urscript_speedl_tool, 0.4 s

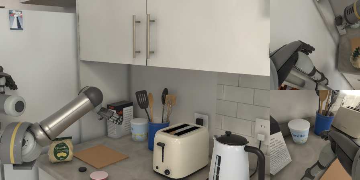R -140 460 1584, 16 86 49, 95 0 -32, 81, tips 13 -29 92, 18 107 93, 3 108 94, -10 108 90, -25 103 72. L -569 227 1263, 17 97 19, -16 21 -96, 81, tips 13 10 103, 18 -89 104, 3 -90 105, -11 -90 102, -24 -88 86. Camera 596, 0 17 99, 100 0 0

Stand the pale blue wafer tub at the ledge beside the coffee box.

halt
